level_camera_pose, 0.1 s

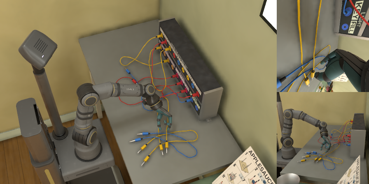R 102 1527 1025, -7 66 -75, 96 24 12, 18, tips 12 18 104, 13 60 106, 5 37 63. Base. Camera 1580, -2 77 64, 100 2 0
R525882506493566425596524512018t500500500i500500500m500500500 B500500500

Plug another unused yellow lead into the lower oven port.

R528880501492568427599510499018t500499500i500501500
